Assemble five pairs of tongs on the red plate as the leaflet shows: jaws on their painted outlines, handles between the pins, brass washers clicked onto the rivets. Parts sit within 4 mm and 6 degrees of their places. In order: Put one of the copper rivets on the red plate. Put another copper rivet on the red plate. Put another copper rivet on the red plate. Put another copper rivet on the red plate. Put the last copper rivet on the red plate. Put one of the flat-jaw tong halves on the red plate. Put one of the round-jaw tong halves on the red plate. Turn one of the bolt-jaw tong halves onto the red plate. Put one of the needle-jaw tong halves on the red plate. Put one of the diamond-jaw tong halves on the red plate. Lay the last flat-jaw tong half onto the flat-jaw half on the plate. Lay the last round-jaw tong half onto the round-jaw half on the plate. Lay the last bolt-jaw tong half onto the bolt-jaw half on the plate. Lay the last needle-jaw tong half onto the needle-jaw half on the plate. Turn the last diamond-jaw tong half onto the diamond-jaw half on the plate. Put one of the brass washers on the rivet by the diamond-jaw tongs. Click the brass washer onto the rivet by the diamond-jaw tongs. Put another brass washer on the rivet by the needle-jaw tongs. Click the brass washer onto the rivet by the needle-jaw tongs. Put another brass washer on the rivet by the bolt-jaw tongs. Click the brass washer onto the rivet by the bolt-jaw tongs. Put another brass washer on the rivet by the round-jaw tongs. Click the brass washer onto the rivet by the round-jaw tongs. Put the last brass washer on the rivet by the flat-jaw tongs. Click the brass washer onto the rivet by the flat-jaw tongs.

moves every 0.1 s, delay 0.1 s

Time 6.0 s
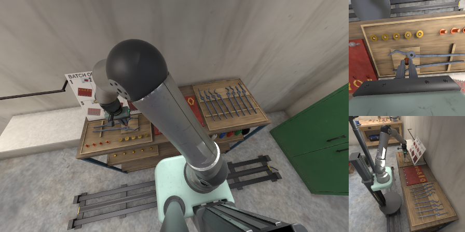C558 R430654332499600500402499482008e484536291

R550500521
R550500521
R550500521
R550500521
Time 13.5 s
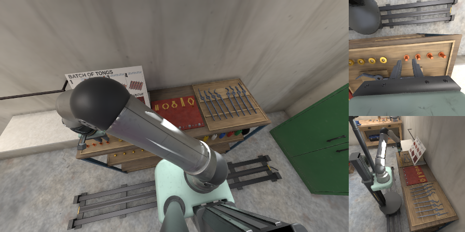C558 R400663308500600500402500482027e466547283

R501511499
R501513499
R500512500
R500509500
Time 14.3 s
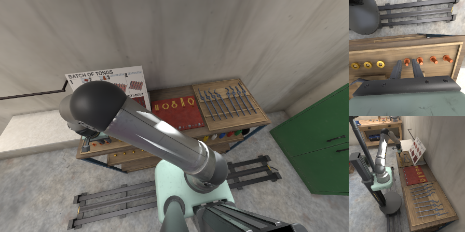C558 R400669308500600500402500482027e463550284

hold
hold
hold
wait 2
R500493500
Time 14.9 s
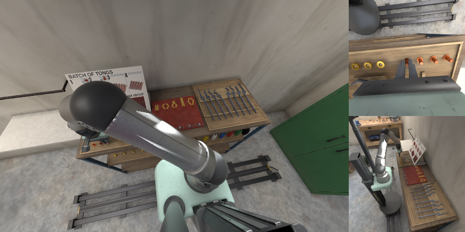C558 R400669308500600500401500483008e463550284

R501484501
R508473504
R517467509
R529472517
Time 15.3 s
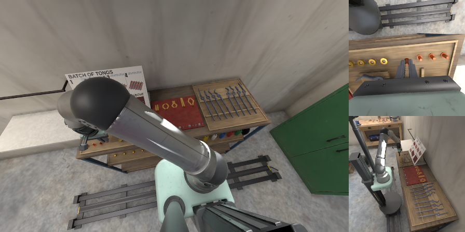C558 R403660309500600500401500483008e470544283

R540484523
R545494525
R547498525
R547500525
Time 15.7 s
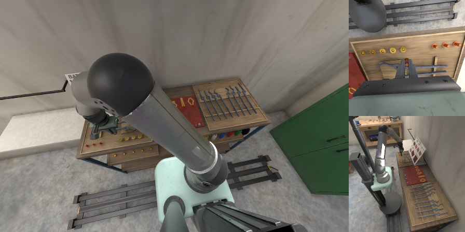C558 R420654319499600500401499483008e482536287

R547500526
R546500526
R547500526
R547500526
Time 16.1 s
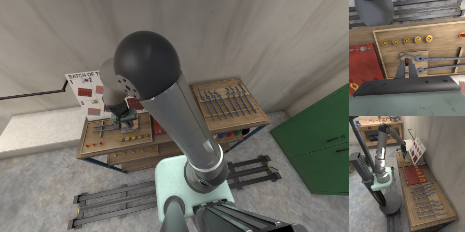C558 R439654329499600500401499483008e490532289

R547500526
R547500526
R547499525
R547500525
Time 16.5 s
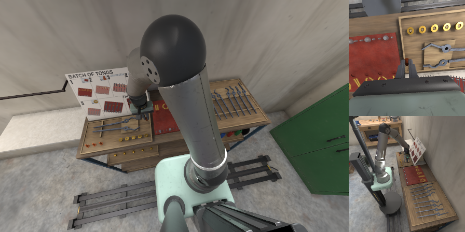C558 R460654341499600500401499483008e500529293

R546500526
R547500526
R547500526
R546500526
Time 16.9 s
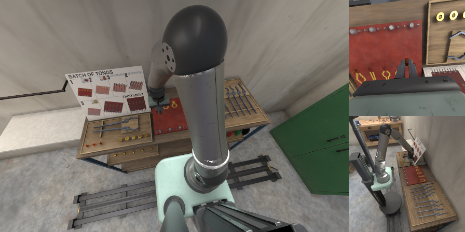C558 R481654352500600500402500483008e508528297

R546500526
R547501526e510504513
R546504525
R541511523
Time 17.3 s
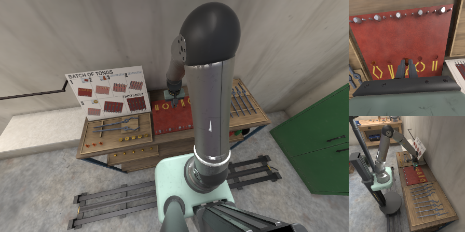C558 R502654363500600500401500483008e513529303

R535518519
R520519512
R508516504
R502509501
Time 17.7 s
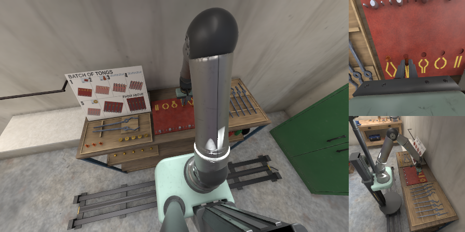C558 R516661371500600500401500483008e517533312

R500503500500499500500
hold
R500499500500500500500
hold
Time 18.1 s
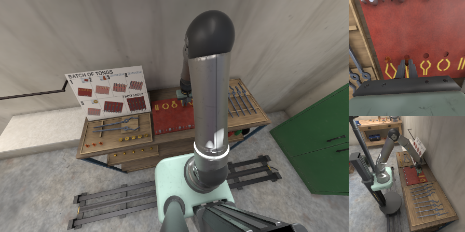C558 R517663371500600500402500482008e517534314

hold
R500506499
R500512499
R500513500
R500511500
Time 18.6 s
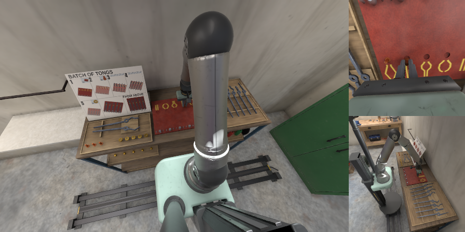C558 R517665371500600500402500482008e517535316

R500508500
R500505500
R500503500
hold
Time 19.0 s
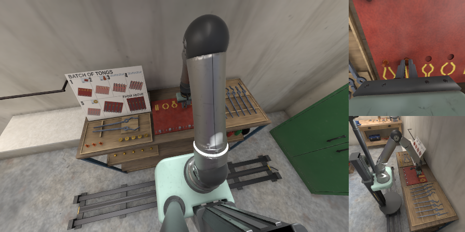C558 R517669371500600500402500482008e516537319

hold
R500500500
hold
hold
R500500500500500500519
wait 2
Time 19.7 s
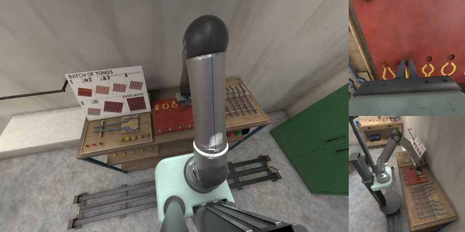C558 R517670371500600500402500482012e516537319

hold
R500497500
R500490500
R496480498
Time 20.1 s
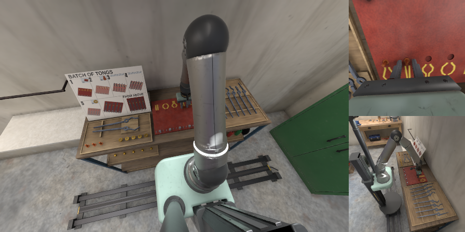C558 R517669371500600500402500482027e516537318

R489471494
R477471487
R465481481
R457491478
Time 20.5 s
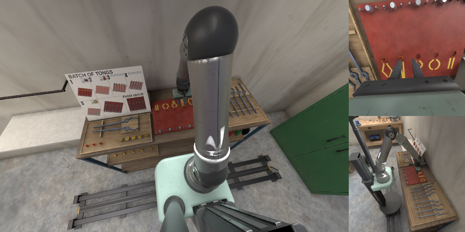C558 R509657367500600500402500482027e516532309

R454497476
R454499476
R454500476
R454500476
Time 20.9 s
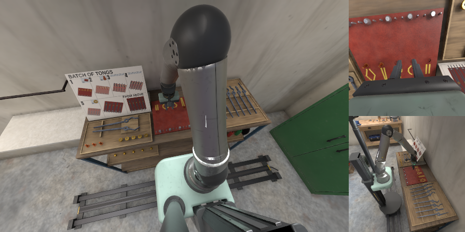C558 R489656357500600500402500482027e510529301

R454500476
R454500476
R454500476
R454500476
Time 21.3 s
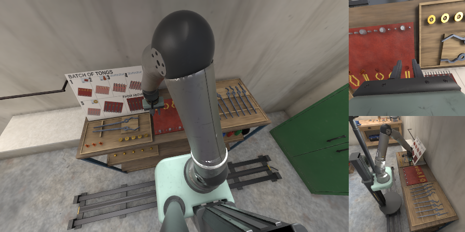C558 R469656346500600500402500482027e502529296

R453500476
R454500476
R454500476
R454500476
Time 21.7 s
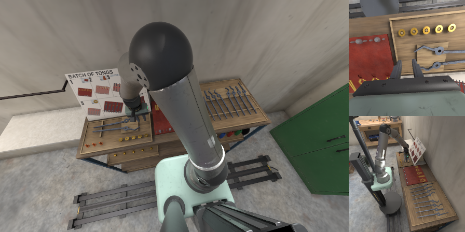C558 R448656336500600500402500482027e494531293

R454500476
R454500476
R454500476e475511488
R454500476e475513488
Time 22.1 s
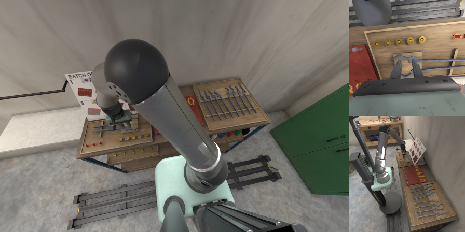C558 R427656325500600500402500482027e484535289

R453500476
R454501476
R454502475
R456505477
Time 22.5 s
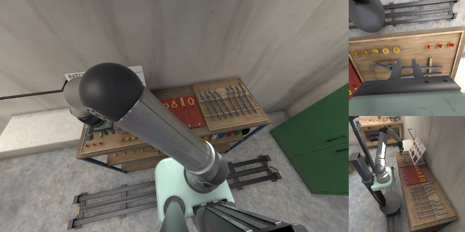C558 R407656314500600500402500482027e473541284

R461510480
R471514485
R484514492
R494510497
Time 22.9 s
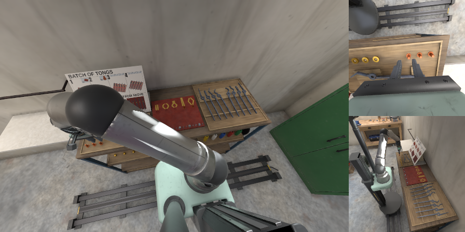C558 R391660306500600500402500482027e463550282

R499505499
hold
hold
hold
hold
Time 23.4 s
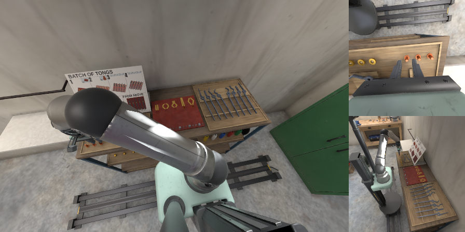C558 R391662306500600500402500482027e461552281

R500505501
R500510500
R500513500
R500512500
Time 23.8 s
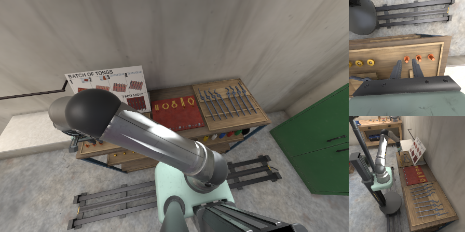C558 R391665306500600500402500482027e460553282

R500509500
R500504500
R500502500
R500501500
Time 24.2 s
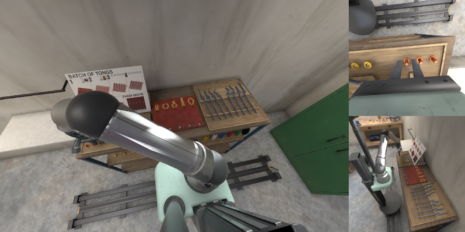C558 R391668306500600500402500482027e458555282

R500500500500500500472
hold
hold
hold
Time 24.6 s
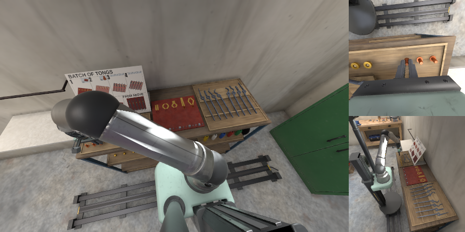C558 R391669306500600500402500482008e458555282

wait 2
R500493500
R502483501
R509472505
R519466511
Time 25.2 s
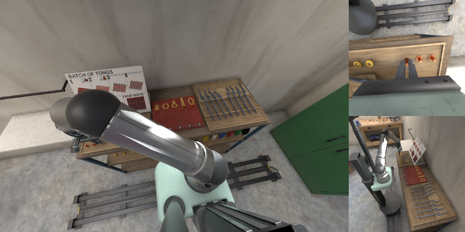C558 R391665306500600500402500482008e460553282

R532474518
R543486525
R547495528
R548498528
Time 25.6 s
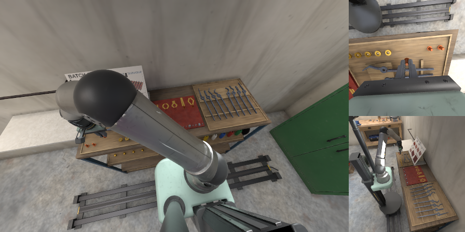C558 R404654314499600500402499482008e471543284

R548500527
R548500527
R548500527
R548500528
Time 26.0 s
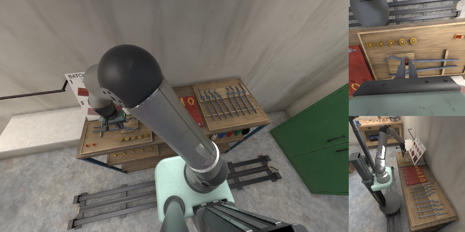C558 R426654326499600500402499482008e483536288

R548500528
R548500527
R548499528
R548500528
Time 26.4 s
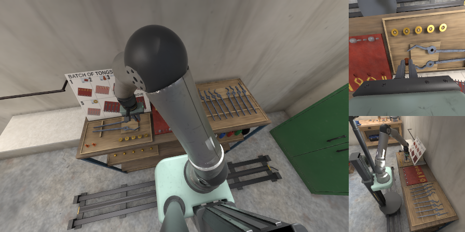C558 R447654338499600500402499482008e493532293

R548500528
R548500527
R547500527
R547500527
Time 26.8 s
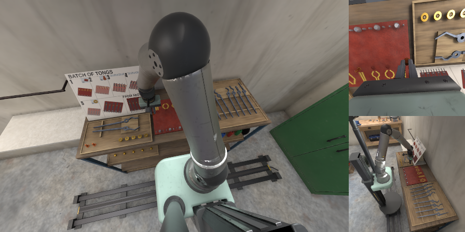C558 R469654351500600500402499482008e502530297

R548501528
R548503528
R543510525e507506518
R536517520
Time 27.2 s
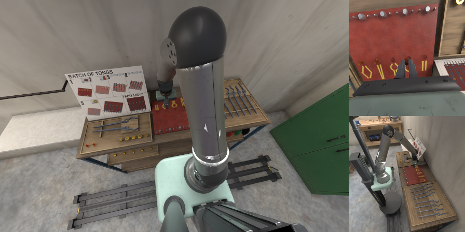C558 R490655363500600500402499482008e509530303

R522519513
R510516506
R502509501
hold
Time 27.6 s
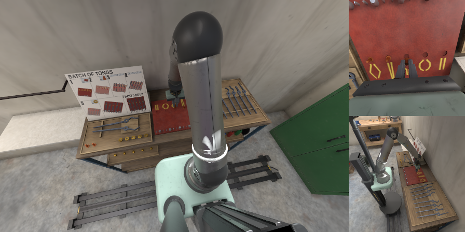C558 R501662369500600500402500482008e510534311

hold
R500505500
R500511499
R500513499
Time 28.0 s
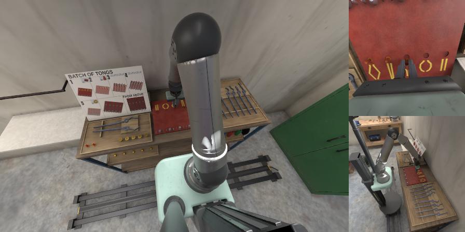C558 R501664369500600500402500482008e510535312

R500511500
R500508500
R500505500
R500503500
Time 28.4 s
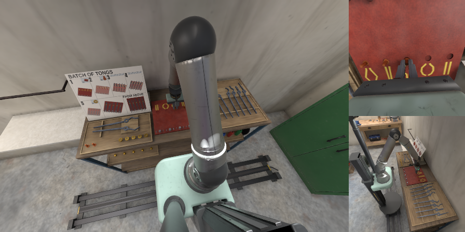C558 R501669369500600500402500482008e509537315

R500502500
hold
hold
R500500500500500500519
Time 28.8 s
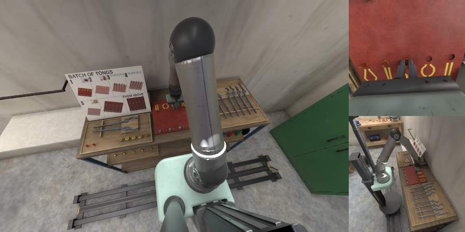C558 R501670369500600500402500482008e509538316

hold
hold
hold
R500499500
R500493500
